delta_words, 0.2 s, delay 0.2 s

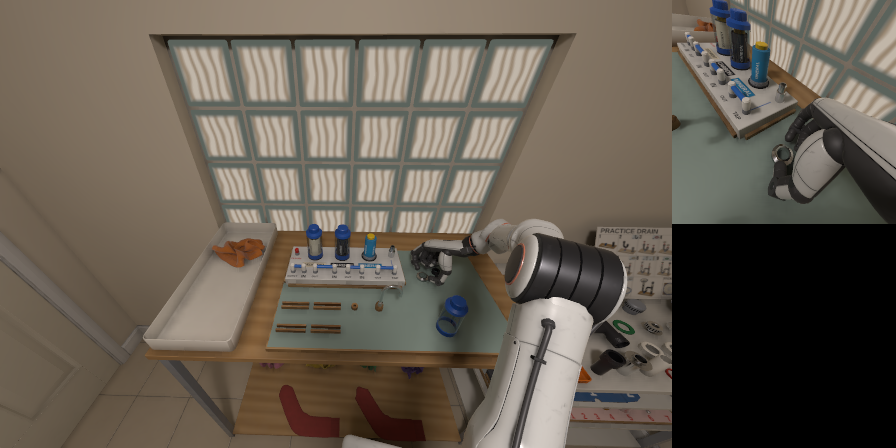R 322 667 601, -29 94 -17, -48 1 88, 26, tips 24 34 154, 23 99 157, 9 62 105, -14 57 94, -30 56 85. Base. Camera 697, 0 58 81, 100 0 0

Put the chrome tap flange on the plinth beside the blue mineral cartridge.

R right 1 down 9t500500501i500500500m501500500r500500500l501500499 B500500500
